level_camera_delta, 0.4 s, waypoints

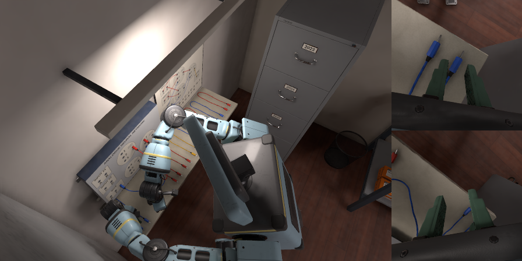R -144 1170 344, 13 99 4, 33 0 -94, 34. L -277 1297 272, 39 92 -11, -25 0 -97, 25. Base. Camera 1346, 1 84 54, 100 -1 0

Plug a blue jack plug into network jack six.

R500500500 L503534499500499500500 B500500500
